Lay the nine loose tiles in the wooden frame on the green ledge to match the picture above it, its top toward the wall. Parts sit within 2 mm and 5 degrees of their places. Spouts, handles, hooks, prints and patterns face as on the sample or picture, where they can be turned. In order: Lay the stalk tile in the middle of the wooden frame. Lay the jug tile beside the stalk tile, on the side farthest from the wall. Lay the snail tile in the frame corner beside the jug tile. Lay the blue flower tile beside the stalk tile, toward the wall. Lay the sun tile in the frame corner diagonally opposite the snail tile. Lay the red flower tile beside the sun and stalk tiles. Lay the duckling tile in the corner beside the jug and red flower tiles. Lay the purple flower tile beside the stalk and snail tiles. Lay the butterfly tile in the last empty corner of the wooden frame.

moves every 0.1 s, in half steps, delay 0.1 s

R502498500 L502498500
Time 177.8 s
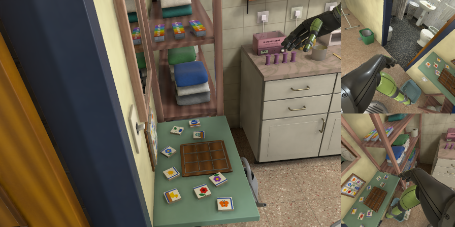C533 R589584467431567474481519596096t515488623i521606624m504606625r487607622l472604602e660557521 L623611371444565551546473585096t515512623i521394624m504394625r487393622l472396602e685590299

B502501499
B509502496
B518505491
B527507486
B535509482
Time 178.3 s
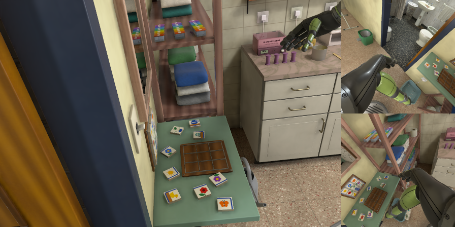C533 R587584467430567475483519597096t515488623i521606624m504606625r487607622l472604602e659557519 L619610370445565552547474584096t515512623i521394624m504394625r487393622l472396602e680590296

R493500491 B542511479
B548513477
B553514474
B556514472
B559514470
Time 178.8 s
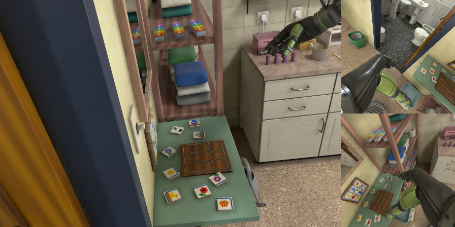C533 R570584460428567481492519598096t515488623i521606624m504606625r487607622l472604602e648557507 L593611360450565556555473579096t515512623i521394624m504394625r487393622l472396602e651590283

B561515470
B560515470
L500500498 B559515471
B556514472
B552513474
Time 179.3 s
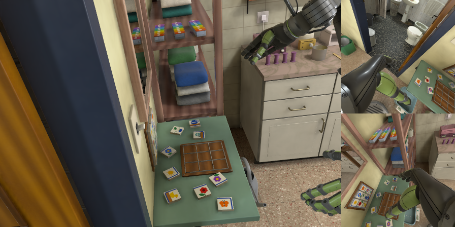C533 R547584454427567490503518598096t515488623i521606624m504606625r487607622l472604602e631557492 L559611353457565562563473573096t515512623i521394624m504394625r487393622l472396602e608590270

B546512476
B540510480
B533509484
B525507488
B516505491
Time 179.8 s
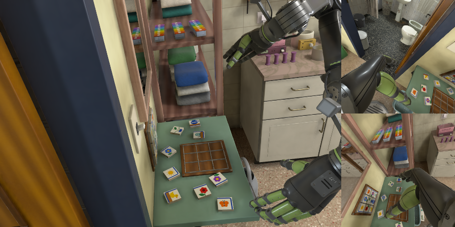C533 R532584452426567496511519598096t515488623i521606624m504606625r487607622l472604602e618557483 L535611350462565565569473567096t515512623i521394624m504394625r487393622l472396602e576590263

B508502496
hold
hold
hold
hold
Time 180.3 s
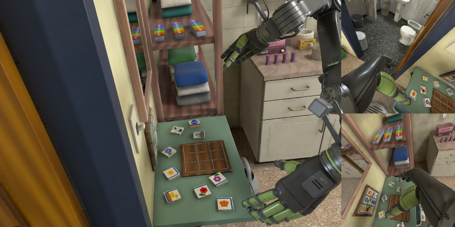C533 R531584452426567496512519598096t515488623i521606624m504606625r487607622l472604602e615557482 L533611350462565566570474567096t515512623i521394624m504394625r487393622l472396602e570590262

hold
hold
hold
hold
hold
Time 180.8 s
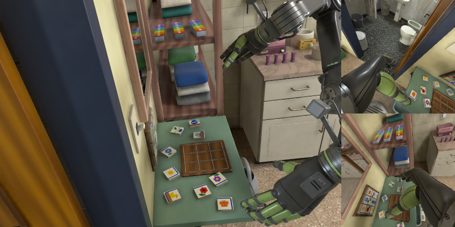C533 R530584452426567496512519598096t515488623i521606624m504606625r487607622l472604602e615557481 L532611350462565566570473567096t515512623i521394624m504394625r487393622l472396602e570591262

Rm500497500
Ri498500500m500480498r500487501l500497502
Ri496500500m501453483r500460494l502476507
Ri495500500m502444459r502439468l506444494
Rm502459454r503448451l507438465
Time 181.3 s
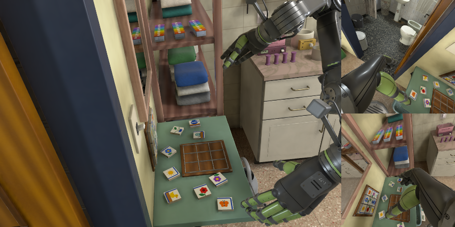C533 R530584452426567496512519598086t515488623i518605624m505572617r487579620l473590608e615557481 L532611350462565566570473567096t515512623i521394624m504394625r487393622l472396602e570591262

Ri498500500m502483466r502474452l504461454
Rr501495473l502489463
Rl501500487
Rt500502501i499498501m500500499l501501495
R499504498496498500500t500511501i499489501r500500499
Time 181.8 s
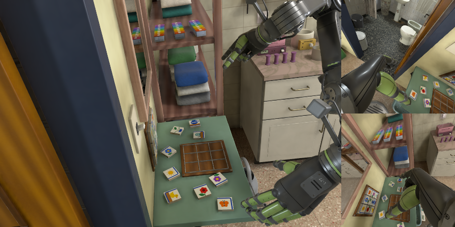C533 R530584452426567496512519598072t515488623i516605624m507543575r490540567l479538562e615557481 L532611350462565566570473567096t515512623i521394624m504394625r487393622l472396602e570591262

R494512496490494498500t500512501i500488501l500501498
R484528494480488493500t500513501i500488500
R475544491468482490500i500489500
R468552485457478490500t500504499i500494500
R464554480450476488500t500502498i500494500
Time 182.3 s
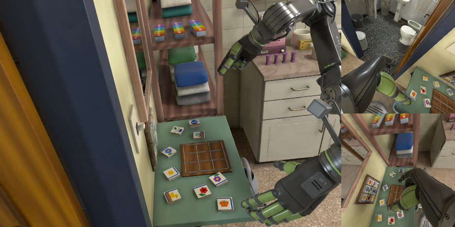C533 R526592450432568475503537593047t515504626i515587625m507543575r490540566l479539560e611564487 L532611350462565566570473567096t515512623i521394624m504394625r487393622l472396602e570591262

R462546477445476492500t500507499
R463534474443478498500t500506500i500491500m500500499r500500499l500500499
R464522476442480502500t500501500i500499500m499500500r501500500
R464514480440484506500t500507500i500493500m500500499r500500499
R463506485440488507500t500502500i500503500m500501500r500500501
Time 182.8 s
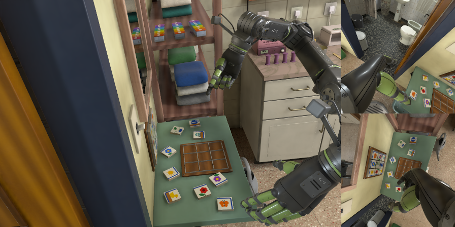C533 R515602442444544430488580559038t515509625i515580625m506543574r490540566l479539559e603588500 L532611350462565566570473567096t515512623i521394624m504394625r487393622l472396602e570591262

R462500487440490507500
R464496491439494510500m500500501
R465494495439496510500
R467494499439498510500e479608487
R468494500440502512500
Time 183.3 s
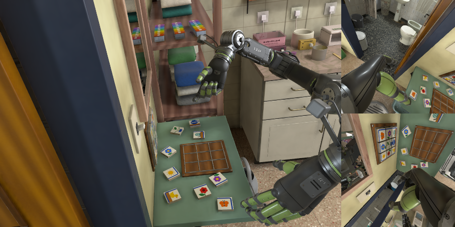C533 R505600440448492415478597504037t515511625i515582625m506544575r490540566l479539559e595618502 L532611350462566566570473567096t515512623i521394624m504394625r487393622l472396602e570591262

R470498501439504510500
R475500502438504508500
R481504501438506506500
R488508498440508506500
R495512498441508503500
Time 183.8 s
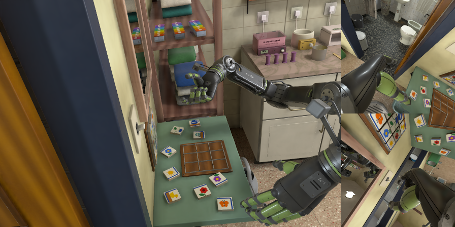C533 R497599442447443438469582451037t515511625i515583625m506544575r490540566l479539559e591647493 L532611350462566566570473567096t515512623i521394624m504394625r487393622l472396602e570591262

R501512497439508499500
R506512498438510497500
R509512501439510495500
R511514506440512492500
R512514514440512490500
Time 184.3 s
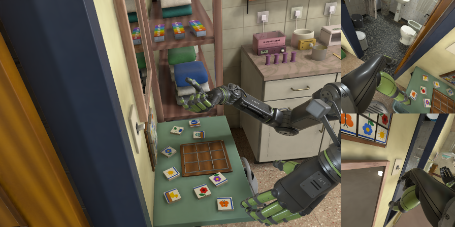C533 R497603445441421485464542417037t515511625i515583625m506544575r490540566l479539559e596670477 L532611350462565566570473567096t515512623i521394624m504394625r487393622l472396602e570590262

R514516522442514490500
R510518530443514487500
R506524536443516482500
R503528544444516480500
R499536550445518477500
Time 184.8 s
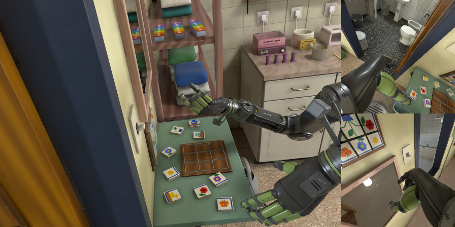C533 R498610455432436536454499411037t515511625i515583625m506544575r490540566l479539559e607675473 L532611350462565566570473567096t515512623i521394624m504394625r487393622l472396602e570590262

R495544556446520475500
R492552560447522472500
R490556560449522471500
R490560560453522470500
R493562561452522468500
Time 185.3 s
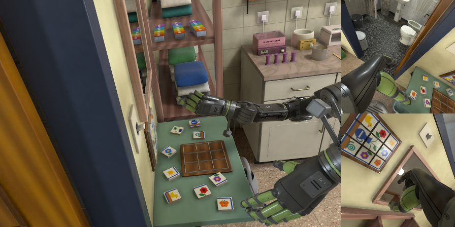C533 R496626472432481571435472430037t515511625i515583625m506544575r490540566l479539559e610662486 L532611350462565566570473567096t515512623i521394624m504394625r487393622l472396602e570590262

R498562559451524466500
R503562555453526465500
R510558550455526465500e480472519
R518552544457526464500
R532542535459526463500
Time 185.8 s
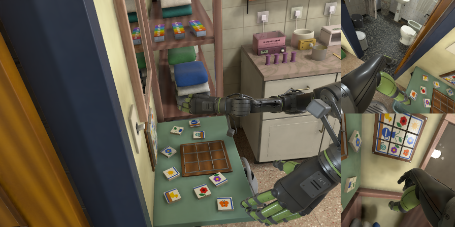C533 R497645489453535581412472461037t515511625i515583625m506544575r490540566l479539559e606656491 L532611350462565566570473567096t515512623i521394624m504394625r487393622l472396602e570591262

R543532525459528463500
R552522515464528465500
R554512506471526467500
R548504500479520474500
R534498499487512484500
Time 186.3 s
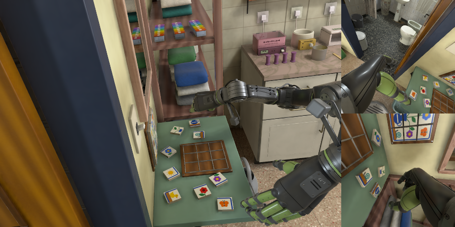C533 R511654493489571570401494491037t515511625i515583625m506544575r490540566l479539559e601651493 L532611350462565566570473567096t515512623i521394624m504394625r487393622l472396602e570591262

R519498499494506490500
hold
hold
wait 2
R503496497
R503494497
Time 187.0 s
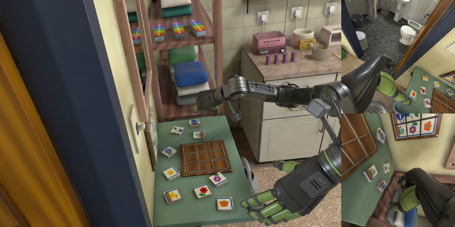C533 R514655493497574567400500495037t515511625i515583625m506544575r490540566l479539559e600649494 L532611350462566566570473567096t515512623i521394624m504394625r487393622l472396602e570591262

hold
hold
R491502499498504501500
R477510503498510501500
R455522506496520502500
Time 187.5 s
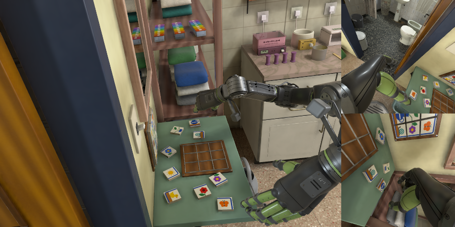C533 R513655493497575566400500496037t515511625i515583625m506544575r490540566l479539559e599649494 L532611350462565566570473567096t515512623i521394624m504394625r487393622l472396602e570591262

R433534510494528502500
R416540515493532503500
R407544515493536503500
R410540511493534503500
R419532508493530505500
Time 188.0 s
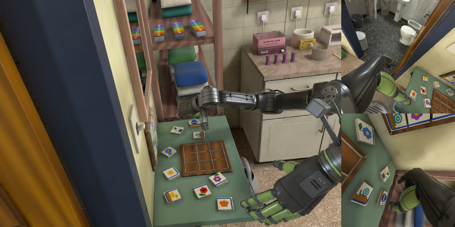C533 R495665497514579560403501523037t515511625i515583625m506544575r490540566l479539559e579652485 L532611350462566565570473567096t515512623i521394624m504394625r487393622l472396602e570591262

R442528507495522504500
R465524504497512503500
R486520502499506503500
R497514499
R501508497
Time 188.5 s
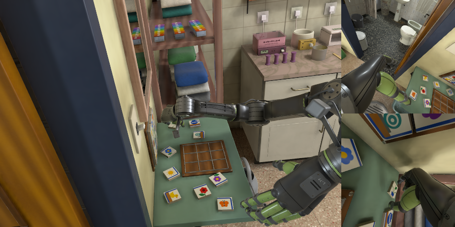C533 R481674498524581553408501540037t515511625i515583625m506544575r490540566l479539559e564653474 L532611350462565566570473567096t515512623i521394624m504394625r487393622l472396602e570590262

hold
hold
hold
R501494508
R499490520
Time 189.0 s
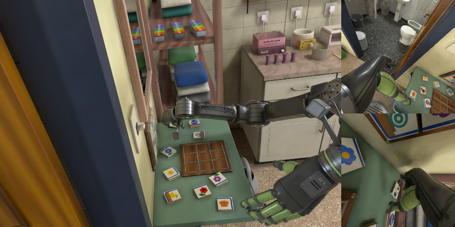C533 R480675498523581553408500540037t515511625i515583625m506544575r490540566l479539559e564654474 L532611350462565566570473567096t515512623i521394624m504394625r487393622l472396602e570590262

R497488536
R495490545500498500500
R494494544
R497498529
R499504513
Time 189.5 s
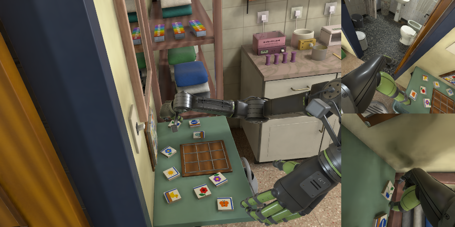C533 R479674509523582553408500539037t515511625i515583625m506544575r490540566l479539559e564651476 L532611350462566566570473567096t515512623i521394624m504394625r487393622l472396602e570590262

R502508504
hold
hold
hold
R503506497
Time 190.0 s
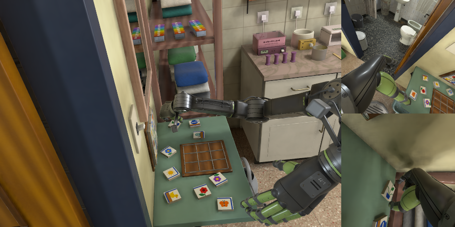C533 R479676510523581553408500539037t515511625i515583625m506544575r490540566l479539559e564651476 L532611350462565566570473567096t515512623i521394624m504394625r487393622l472396602e570591262

R503514497501498502500
R503516497
R503514497
R503512497
R502508499
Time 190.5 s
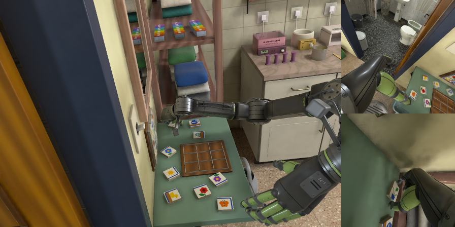C533 R479680509522582554408500538037t515511625i515583625m506544575r490540566l479539559e566653476 L532611350462565566570473567096t515512623i521394624m504394625r487393622l472396602e570590262

R502502499
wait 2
Rt501505500i500495500
hold
Ri500495500
Rt501504500i500495500
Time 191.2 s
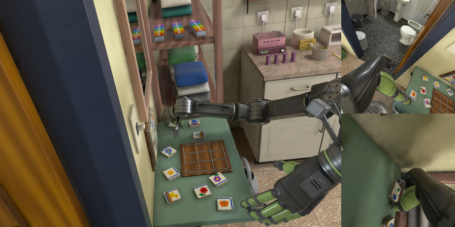C533 R479681509522582554408500538033t514513624i515579625m506544575r490540566l479539559e566653476 L532611350462565566570473567096t515512623i521394624m504394625r487393622l472396602e570590262

Rt501504500i500495500
Rt501504500i500495500
Rt501501500i500499500
Rt501505499i501495499m500500498r500500499
Rt501510499i501491499m500500497r500500497l501500497
Rt501511499i501490499m500500497
R502496499t501511499i501490499m500500497r500500497
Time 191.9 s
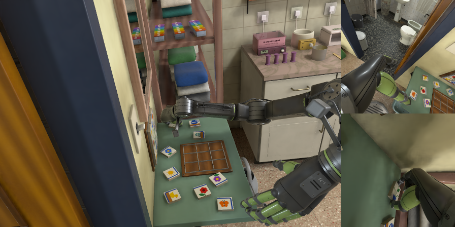C533 R479681509522582554408500538028t514516624i515575625m506544572r490540565l479539558e566653476 L532611350462565566570473567096t515512623i521394624m504394625r487393622l472396602e570590262

R502488499t501511499i501489498m500500497r500500497l501501498
R504476498m500500497r500500497l501501498
R505460496m500500497r500500497l500500498
R505450491500498500500m500500497r500500497l500500498
R512454476500496500500
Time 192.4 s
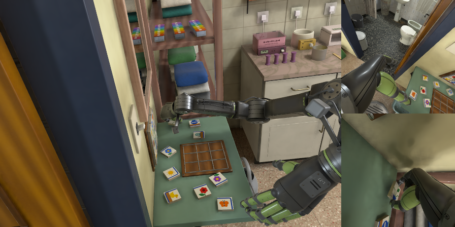C533 R479675509522581554408499538028t514516625i515574625m506544568r490540560l479540554e565652476 L532611350462566566570473567096t515512623i521394624m504394625r487393622l472396602e570590262

R522466459500492500500m500500497r500501497l500501498
R534480436500488500500
R544488417500484500500
R550496406499482498500m500501498r499501499l500501499
R553498402499480498500e529516507
